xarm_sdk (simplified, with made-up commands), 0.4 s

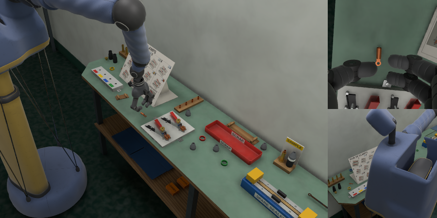R 325 -653 58, 14 -3 -99, 97 -17 14, 15, tips 0 -19 159, 15 18 160, -15 18 160. Base. Camera -802 -1469 1163, 67 40 -63, 53 -85 2
arm.set_servo_cartesian([325.2, -653.0, 57.6, 172.1, 0.2, 79.8])
arm.set_gripper_position(81)
arm.move_thumb(0.0, -19.5, 158.8)
arm.move_index(15.2, 17.6, 159.7)
arm.move_middle(-15.2, 17.6, 159.9)
base.move(0.0, 0.0, 0.0)

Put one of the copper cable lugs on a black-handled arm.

arm.set_servo_cartesian([326.2, -645.5, 14.6, 172.1, 0.2, 80.3])
arm.set_gripper_position(80)
arm.move_thumb(0.0, -19.4, 159.0)
arm.move_index(15.2, 17.1, 160.0)
arm.move_middle(-15.2, 17.4, 159.9)
base.move(0.1, 0.1, 0.0)
